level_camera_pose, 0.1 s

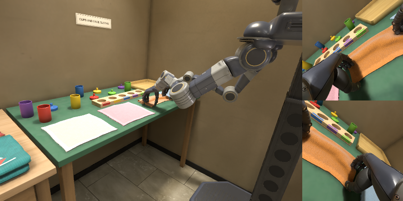R 153 395 1255, -16 98 8, -76 -18 63, 49, tips 15 16 124, 21 79 125, 4 80 125, -13 80 122, -27 82 109. L 30 391 1096, -2 100 7, 77 6 -64, 55, tips 15 -12 124, 21 -81 125, 4 -81 125, -13 -82 122, -27 -85 109. Base. Camera 417, 2 33 94, 100 -7 0
R538599564484598508424482563049t500500500i500500500m500500500r500500500l500500500 L507598524498600507577506436055t500500500i500500500m500500500r500500500l500500500 B500500500

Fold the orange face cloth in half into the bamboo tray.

R539599563487599506424486563054t499494500
